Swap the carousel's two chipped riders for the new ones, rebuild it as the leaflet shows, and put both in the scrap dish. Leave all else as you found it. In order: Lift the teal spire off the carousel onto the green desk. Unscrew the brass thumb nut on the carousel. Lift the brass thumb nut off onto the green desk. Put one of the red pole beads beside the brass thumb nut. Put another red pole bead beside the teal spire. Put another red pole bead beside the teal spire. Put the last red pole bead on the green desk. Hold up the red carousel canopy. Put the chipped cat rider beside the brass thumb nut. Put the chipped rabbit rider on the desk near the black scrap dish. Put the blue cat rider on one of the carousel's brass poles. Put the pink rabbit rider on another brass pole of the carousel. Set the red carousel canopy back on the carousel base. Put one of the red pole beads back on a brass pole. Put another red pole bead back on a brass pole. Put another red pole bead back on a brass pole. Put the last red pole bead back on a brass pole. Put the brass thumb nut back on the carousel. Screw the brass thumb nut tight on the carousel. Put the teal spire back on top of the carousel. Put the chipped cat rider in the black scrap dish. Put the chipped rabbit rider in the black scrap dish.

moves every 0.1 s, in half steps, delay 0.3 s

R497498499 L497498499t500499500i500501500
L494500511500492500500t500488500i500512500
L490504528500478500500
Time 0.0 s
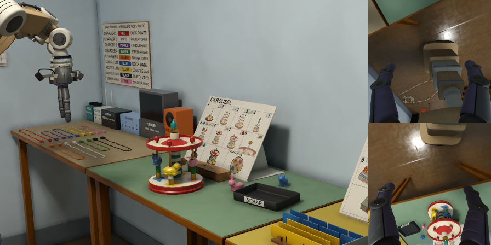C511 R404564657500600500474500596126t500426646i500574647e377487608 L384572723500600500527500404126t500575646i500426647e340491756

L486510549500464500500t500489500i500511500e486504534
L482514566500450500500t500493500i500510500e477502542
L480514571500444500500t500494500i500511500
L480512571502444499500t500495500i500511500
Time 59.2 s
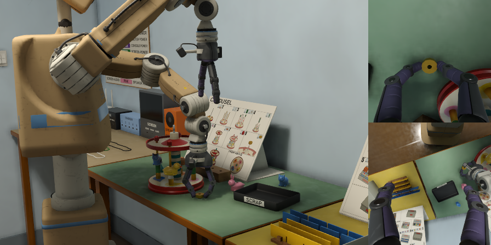C511 R514547611500600500475500597126t500426646i500574647e491475563 L507638670500600500403500526025t500521647i500479647e471535695

Lt500508499i500491500
hold
L498486501t500499500
L498466501i500497500
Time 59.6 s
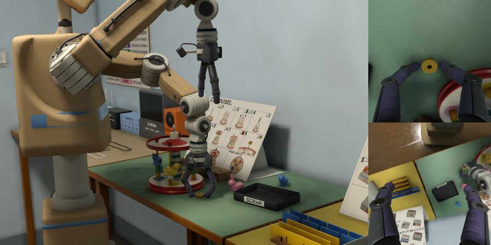C511 R514547611500600500475500597126t500426646i500574647e491475563 L507638670500600500403500526039t500529646i500473647e471535695

L496440502t500497500i500501500e505454513
L496416502500498500500i500503500
L496400500t500499500
L496398502i500503500
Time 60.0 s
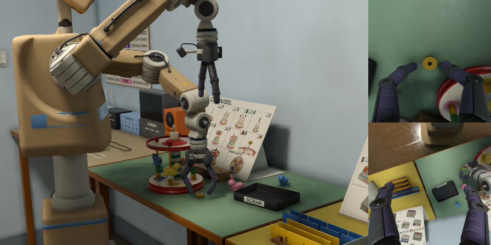C511 R514547611500600500475500597126t500426646i500574647e491475563 L507633670500600500403500526045t500530646i500468646e472533697

L496398502
L496396500501498502500i500501500e493430503
L488404507
L475414517
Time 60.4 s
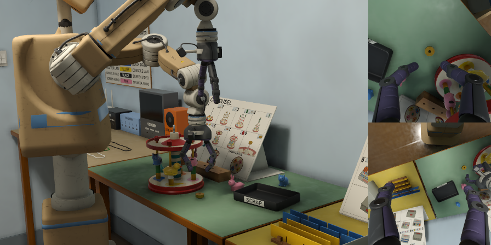C511 R514547611500600500475500597126t500426646i500574647e491475563 L507612671501600500403501525040t500528646i500471646e472518702

L457432533
L438450550501498502500
L426468561e458466572
L422484563e452468572
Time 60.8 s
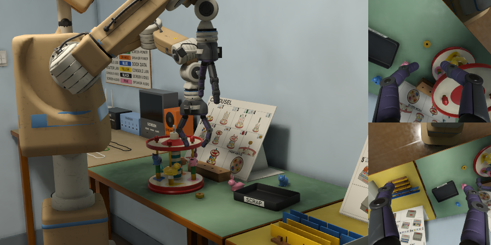C511 R514547611500600500475500597126t500426646i500574647e491475563 L502591674501600500403501524040t500528646i500472646e467502710

L431494553e458484561
L445498540e469496545
L465500525501498502500
L485500511
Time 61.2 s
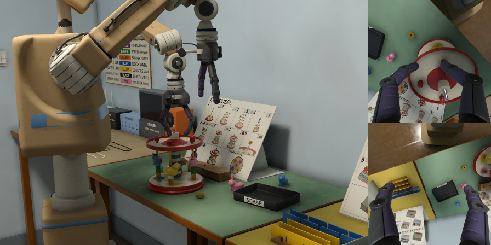C511 R514547611500600500475500597126t500426646i500574647e491475563 L487587687501600500403501523040t500528646i500472646e457496726

L496498500
hold
hold
hold
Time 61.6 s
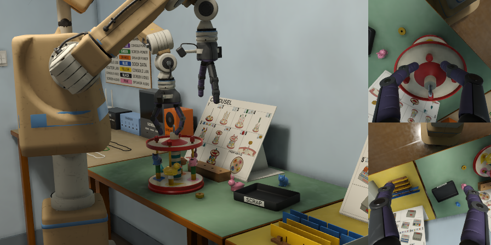C511 R514547611500600500475500597126t500426646i500574647e491475563 L483588690501600500403501523040t500528646i500472646e454496730

hold
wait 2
L499518498t500495500i500505500
L498538496500502500500
L498538496t500499500i500501500
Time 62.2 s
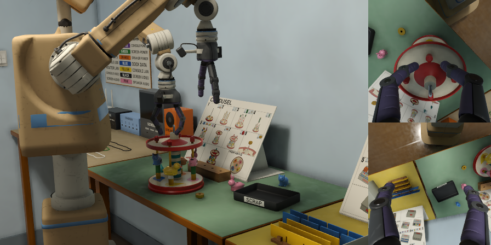C511 R514547611500600500475500597126t500426646i500574647e491475563 L483588690500600500403500523040t500528646i500472646e454496730

L497528499t500496499i500507499
L497514499t500499500i500501500
Lt500495499i500507499
Lt500501500i500499500
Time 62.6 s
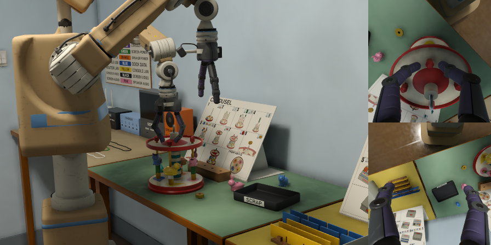C511 R514547611500600500475500597126t500426646i500574647e491475563 L483595690500600500403500523032t500525646i500476646e457501729

hold
Lt500497501i500503501
Lt500496501
Lt500496500
Lt500495500i500505500
Lt500494500i500506500
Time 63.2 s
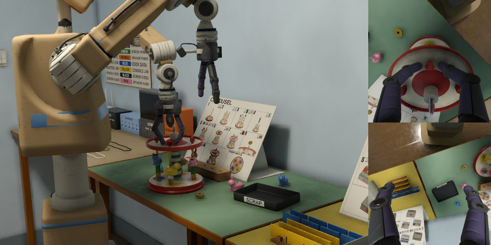C511 R514547611500600500475500597126t500426646i500574647e491475563 L483596690500600500403500523027t500522646i500479646e457501729

Li500506500
Lt500499499i500502499
Lt500496498i500508497
Lt500491496i500514494
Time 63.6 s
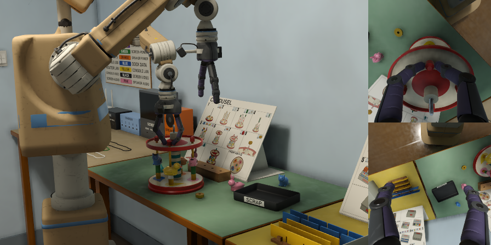C511 R514547611500600500475500597126t500426646i500574647e491475563 L483596690500600500403500523014t500515647i500485648e457501729

Lt500488495i500516492
Li500516493
L493496499
L487496501
L488498503
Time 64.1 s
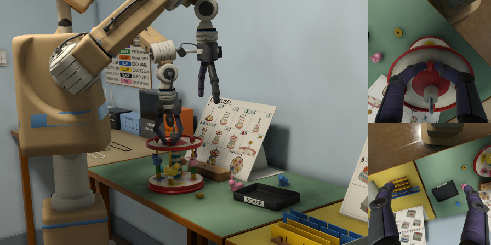C511 R514547611500600500475500597126t500426646i500574647e491475563 L483596690500600500403500523012t500515646i500487646e457501729

L490498502
L491496499
L495494498
L497490499
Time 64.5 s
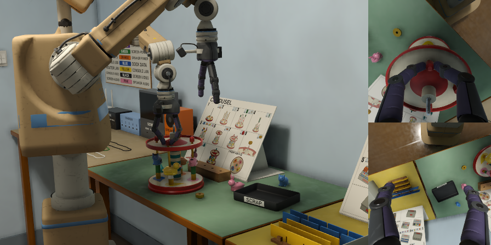C511 R514547611500600500475500597126t500426646i500574647e491475563 L482596690500600500403500523011t500515646i500487646e456501730

L497488499
L501490497
L503494497
L507496497
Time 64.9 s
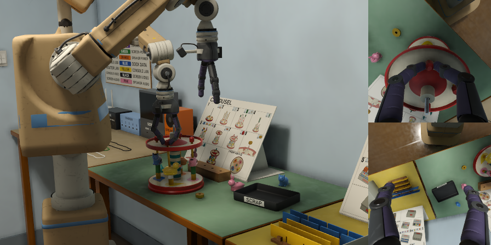C511 R514547611500600500475500597126t500426646i500574647e491475563 L481596690500600500403500523011t500514646i500486646e456501731

L509496496
hold
hold
hold
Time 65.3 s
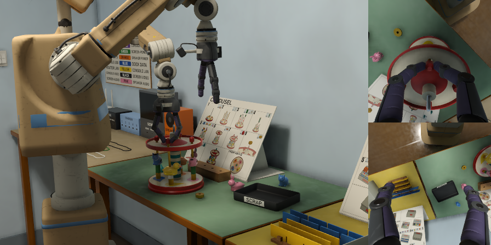C511 R514547611500600500475500597126t500426646i500574647e491475563 L482595690500600500403500523011t500514646i500486646e456501730

hold
hold
L498478496
L502462490500502500500
L514460470500506500500e508472473
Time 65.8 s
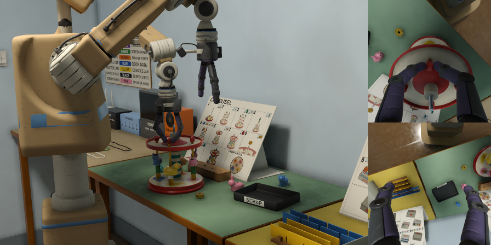C511 R514547611500600500475500597126t500426646i500574647e491475563 L483595690500600500403500523011t500514646i500486646e456501730

L524466449500510500500
L530480433500512500500
L533500430500514500500
L532530437500514500500
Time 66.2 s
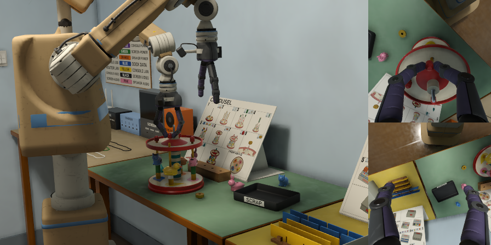C511 R514547612500600500475500597126t500426646i500574647e491475563 L484589687500600500403500525011t500514646i500486646e456496727

L524558449500514500500
L515580463499516498500e531552455
L510592476499516498500e525558466
L506598484499516498500
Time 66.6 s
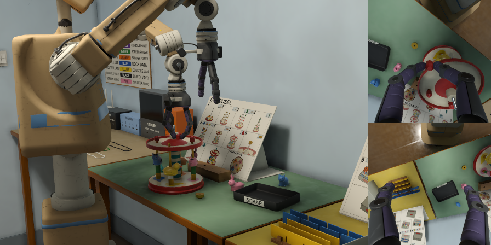C511 R514547611500600500475500597126t500426646i500574647e491475563 L493591672499600500407499536011t500514646i500486646e466500710

L504598490499516498500
L500600494498516496500
L498598496498514496500
L497584499499512498500e502560480
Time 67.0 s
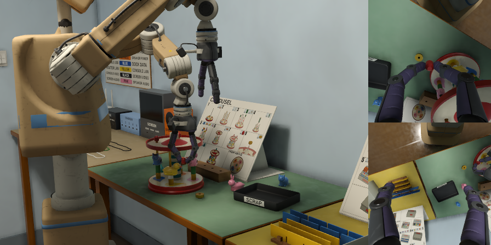C511 R514547611500600500475500597126t500426646i500574647e491475563 L495609667499600500411499546011t500514646i500486646e470510705

L498570501501508497500e500548478
L498546501501504497500
L496530502
L498512501
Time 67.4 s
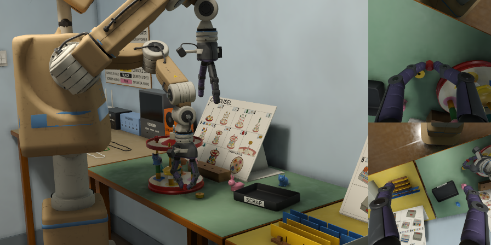C511 R514547611500600500475500597126t500426646i500574647e491475563 L496631666499600500417499555011t500514646i500486646e472525700

hold
hold
hold
Lt500495498i500508497
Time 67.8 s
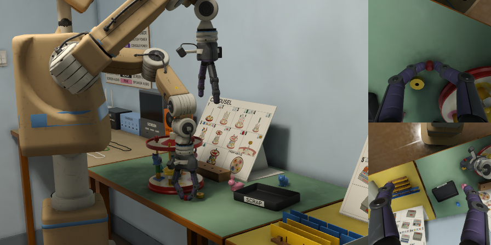C511 R514547611500600500475500597126t500426646i500574647e491475562 L496638666500600500418499557011t500514646i500486646e472531697

Lt500501500i500501500
Lt500502500i500498500
Lt500504500i500496500
Lt500507500i500491500
Lt500508500i500490500
Lt500508500i500490500
hold
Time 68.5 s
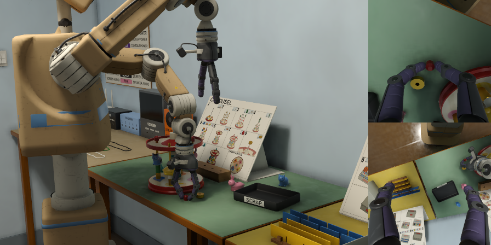C511 R514547611500600500475500597126t500426646i500574647e491475563 L496638666500600500418500557017t500518646i500484646e472531698

L496484500t500501500i500495500
L496462502t500498500i500502500
L498434501t500493499i500510498
L498410501t500490497i500517496e502434514
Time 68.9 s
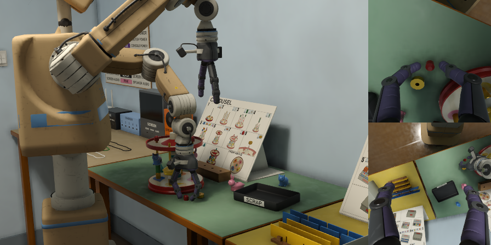C511 R514547611500600500475500597126t500426646i500574647e491475563 L496638666500600500418500557035t500526646i500475646e472530698

L498394501t500499500i500500501e498420516
L497390499t500503501i500495502
L496390502t500505502
L497396503
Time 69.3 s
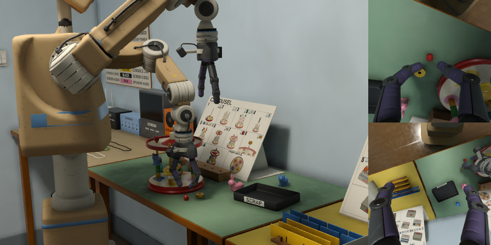C511 R514547611500600500475500597126t500426646i500574647e491475562 L496625666501600500418500557021t500520645i500482644e472521701

L501402519
L506416545e474444531
L512440569501520502500e469454541
L516460589501554502500e469466545
